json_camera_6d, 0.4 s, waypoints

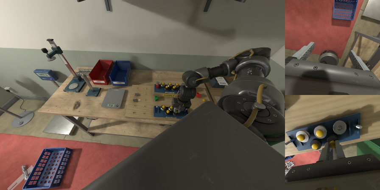R 253 115 697, 1 63 78, 100 7 -7, 19. L -861 409 303, -1 62 78, 9 -78 62, 110. Base. Head -32 52. Camera 701, -1 -63 -78
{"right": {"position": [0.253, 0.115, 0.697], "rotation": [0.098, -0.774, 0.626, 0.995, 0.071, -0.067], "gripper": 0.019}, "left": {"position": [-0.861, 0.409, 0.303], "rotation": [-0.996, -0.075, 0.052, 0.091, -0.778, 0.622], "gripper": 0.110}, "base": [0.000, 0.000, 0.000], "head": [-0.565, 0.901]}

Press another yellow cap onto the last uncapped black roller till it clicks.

{"right": {"position": [0.253, 0.117, 0.699], "rotation": [0.097, -0.773, 0.626, 0.995, 0.074, -0.063], "gripper": 0.009}, "left": {"position": [-0.862, 0.408, 0.303], "rotation": [-0.996, -0.066, 0.055, 0.086, -0.773, 0.629], "gripper": 0.110}, "base": [0.000, 0.000, -0.001], "head": [-0.564, 0.901]}
